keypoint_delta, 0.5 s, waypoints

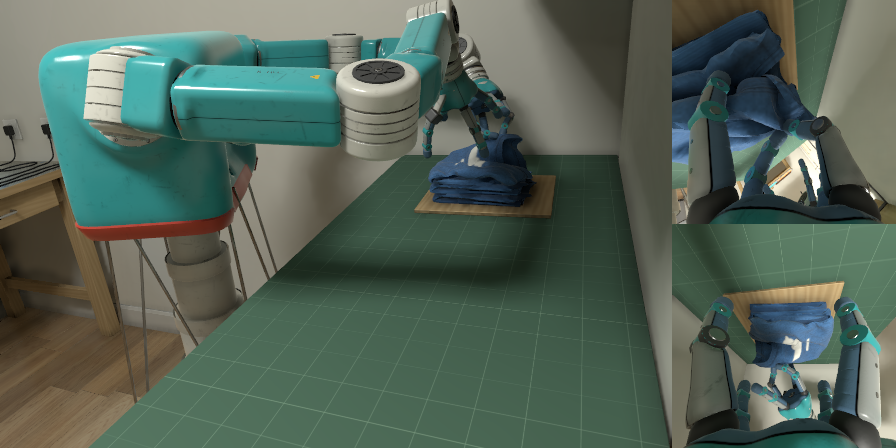R 205 222 937, 27 89 36, -29 -28 92, 126, tips 0 -73 123, 72 0 123, 0 73 123, -72 0 123. L 304 265 1061, 17 72 -67, 98 -14 10, 0, tips 0 8 120, 75 0 122, 0 -4 118, -83 0 119. Base. Camera 393, -4 37 93, 99 11 0

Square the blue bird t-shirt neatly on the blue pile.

R500500500t500500500i500500500m500500500r500500500 L513499491501526535501525534t500475479i500500500m500532467r498500498 B500500500
